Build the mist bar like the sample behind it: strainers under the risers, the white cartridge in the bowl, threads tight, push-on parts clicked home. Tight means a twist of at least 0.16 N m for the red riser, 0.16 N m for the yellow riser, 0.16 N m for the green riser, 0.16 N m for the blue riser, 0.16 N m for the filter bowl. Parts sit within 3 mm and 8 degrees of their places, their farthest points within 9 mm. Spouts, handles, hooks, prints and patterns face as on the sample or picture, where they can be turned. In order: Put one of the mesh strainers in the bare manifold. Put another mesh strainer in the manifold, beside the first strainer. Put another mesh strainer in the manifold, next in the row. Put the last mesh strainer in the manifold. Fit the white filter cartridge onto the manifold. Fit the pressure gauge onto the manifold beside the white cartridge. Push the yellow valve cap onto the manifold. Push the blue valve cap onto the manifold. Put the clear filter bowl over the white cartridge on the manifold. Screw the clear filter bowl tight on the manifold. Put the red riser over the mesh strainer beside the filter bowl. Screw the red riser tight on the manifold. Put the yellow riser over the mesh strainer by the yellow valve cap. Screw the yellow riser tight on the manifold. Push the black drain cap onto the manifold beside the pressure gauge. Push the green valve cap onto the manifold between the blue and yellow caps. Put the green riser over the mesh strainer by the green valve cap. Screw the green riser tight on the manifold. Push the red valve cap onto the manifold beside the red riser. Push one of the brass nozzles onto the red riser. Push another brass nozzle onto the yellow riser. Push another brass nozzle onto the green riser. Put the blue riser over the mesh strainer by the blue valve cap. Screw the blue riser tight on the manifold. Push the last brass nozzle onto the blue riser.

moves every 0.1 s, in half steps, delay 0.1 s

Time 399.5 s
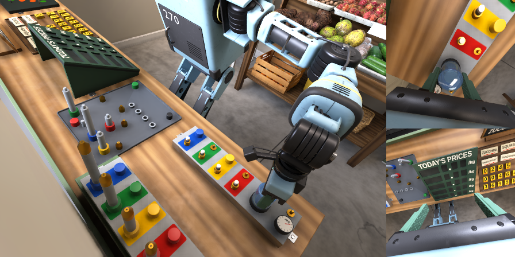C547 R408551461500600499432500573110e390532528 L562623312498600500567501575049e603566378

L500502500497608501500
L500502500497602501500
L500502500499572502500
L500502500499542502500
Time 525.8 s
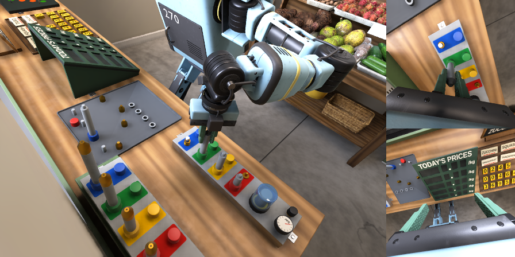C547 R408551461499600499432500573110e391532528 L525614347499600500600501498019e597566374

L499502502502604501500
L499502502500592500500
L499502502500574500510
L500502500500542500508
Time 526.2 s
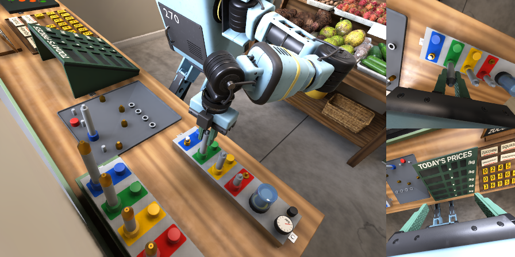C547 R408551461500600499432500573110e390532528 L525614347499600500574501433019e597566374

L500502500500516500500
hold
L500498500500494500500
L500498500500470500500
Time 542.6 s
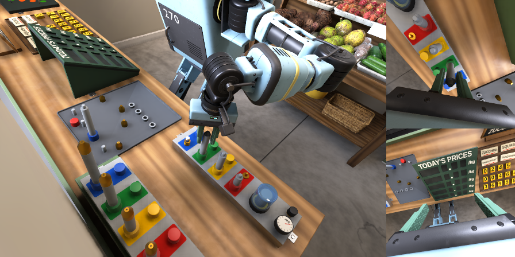C547 R408551461500600499432500573110e391532528 L525615347499600500402500482027e597566374

L500500500500426500500
L500500500499456502500
hold
L500500500500498500500
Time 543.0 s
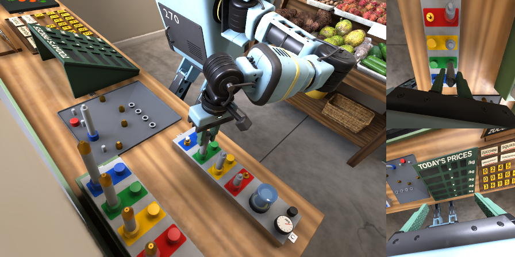C547 R408551461500600499432500573110e390532528 L525615347499600500414499449027e597566374

L500500500500500500484
hold
hold
hold
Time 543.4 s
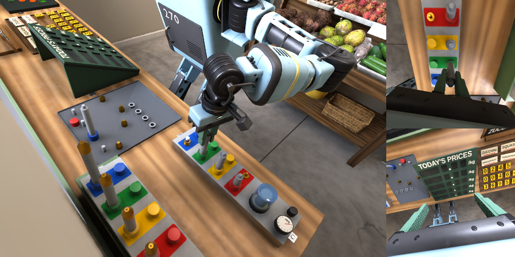C547 R408551461500600499432500573110e390532528 L525615347499600500414499449019e597566374

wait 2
L500500500500528500500
L500500500500558500500
L500500500500580500500
L500500500500594500500
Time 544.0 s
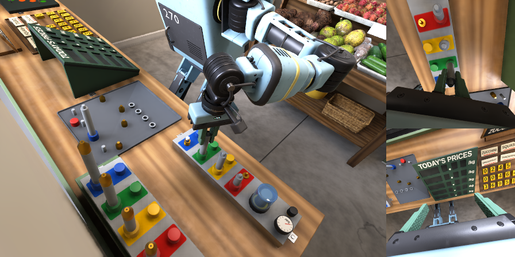C547 R408551461500600499432500573110e390532528 L525615347499600500402499482019e597566374

L500500500500602500500
L500500500500604500500
L500500500500604500500
L500500500500602500500
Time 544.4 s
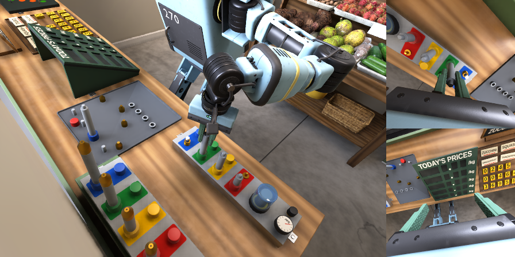C547 R408551461500600499432500573110e390532528 L525615347499600500412499547019e597566374

L500500500500602500500e498496499
L500500500500604500500
L500500500500604500500
L500500500500602500500
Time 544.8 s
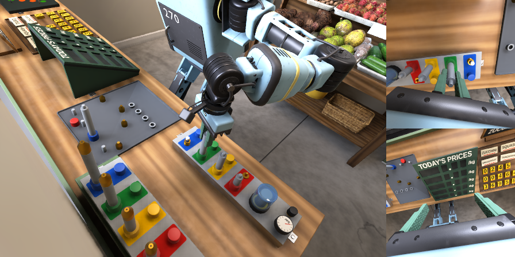C547 R408551461500600499432500573110e391532528 L525615347499600500477500597019e597566374

L500500500500602500500
L499500502500602500500
L499500502500588500500
L500500500500572500500
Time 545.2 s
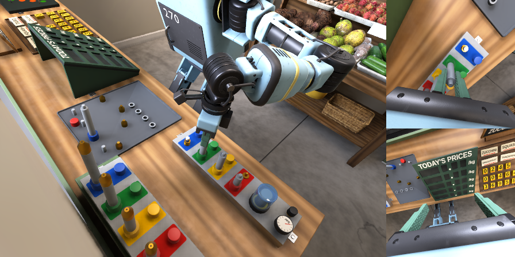C547 R408551461500600499432500573110e390532528 L525615347499600500547500589019e597566374

L500500500500554500500
L500500500500538500500
L499500502500522500500
hold
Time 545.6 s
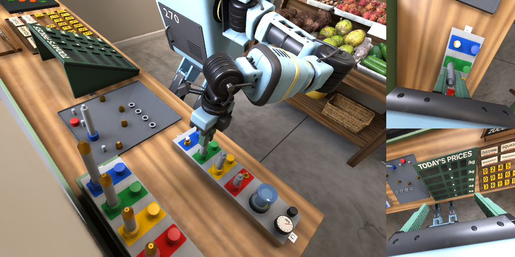C547 R408551461500600499432500573110e391532528 L525615347499600500569500572019e597566374

hold
hold
L500500500500502500512
hold
hold
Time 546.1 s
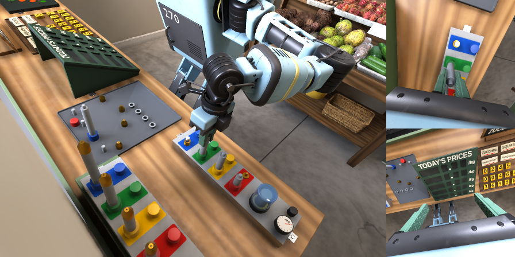C547 R408551461500600499432500573110e391532528 L525615347499600500571500571028e597566374

hold
L500500500
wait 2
L500488500
L500472500
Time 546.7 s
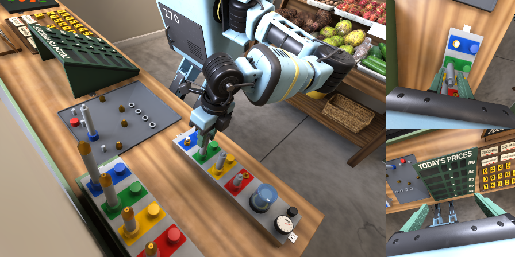C547 R408551461500600499432500573110e391532528 L525614347499600500571500570031e597566374

L500448500e497486496
L495432502500498500500
L475434510500490500500
L450450519502480501511
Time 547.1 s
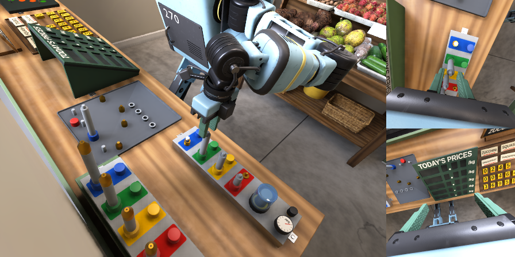C547 R408551461500600499432500573110e391532528 L523602348499600500569501572031e594564372

L428474531502472501500
L414492541500466500500
L409506550500464500500
L412512554500464500500e422506476
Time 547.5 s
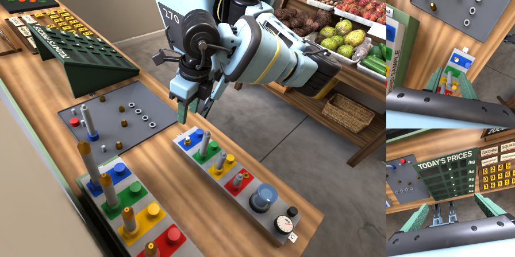C547 R408551461500600499432500573110e391532528 L508599355499600500553500585042e584566367

L414518557500466500500
L416518558500466500500
L418522559500464500500
L417522556500464500500
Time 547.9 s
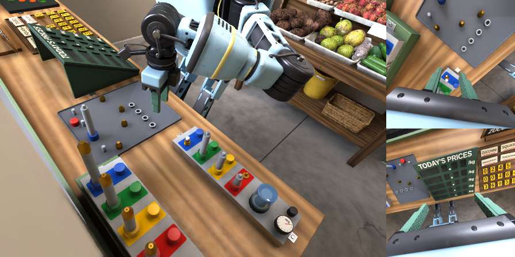C547 R408551461500600499432500573110e391532528 L488603368499600500526500596042e562569362

L415526555502464501500e411510497
L413526552502464501500
L410526544500464500500
L408528538500466500500
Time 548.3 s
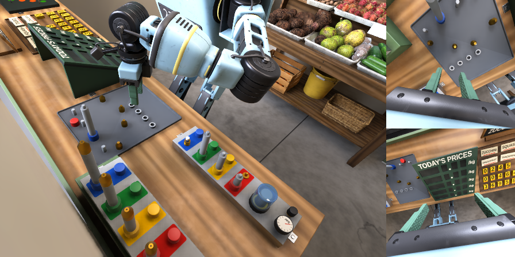C547 R408551461500600499432500573110e391532528 L469608379500600501500499600042e542571363

L408532531500466500500
L406534521499464502500
L403534509499466502500
L404536498499468502500
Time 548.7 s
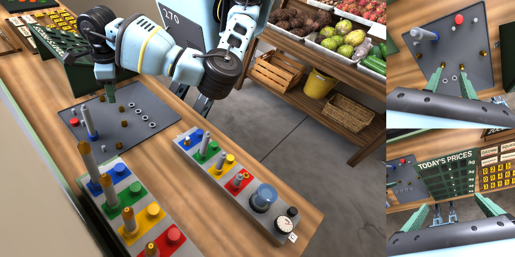C547 R408551461499600499432500573110e391532528 L449615384500600501474499597042e523575368

L405540487499468502500e419504539
L408542478499470502500
L415546468499474502500
L426552464499478502500
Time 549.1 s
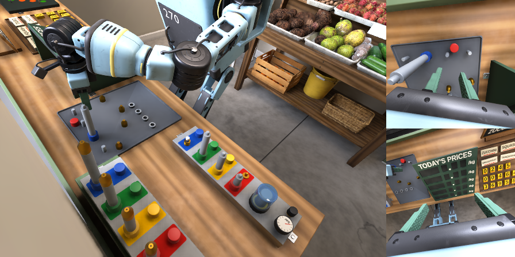C547 R408551461499600499432500573110e391532528 L429624380500600501454499589042e506576378

L451548473499486502500
L474538485499492502500
L491526491
L498516495
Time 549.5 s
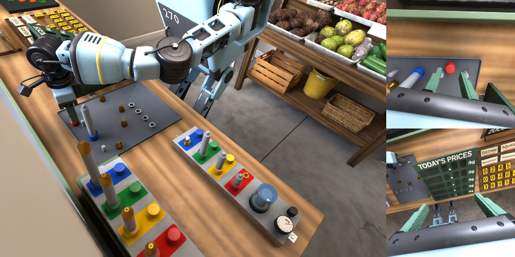C547 R408551461500600499432500573110e391532528 L422633377500600501447499585042e499579384

L501508498
L500506500
hold
hold
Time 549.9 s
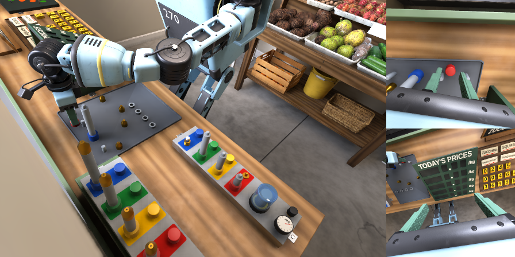C547 R408551461500600499432500573110e391532528 L422634376499600501447499585042e499579384

hold
L501508498
L501518498
L501524498
L500522500
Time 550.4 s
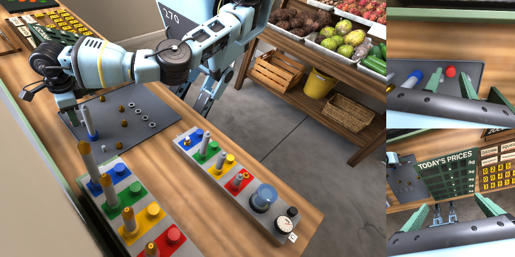C547 R408551461500600499432500573110e391532528 L422637376499600501447499585042e499581385

L500514500
L500510500
hold
hold
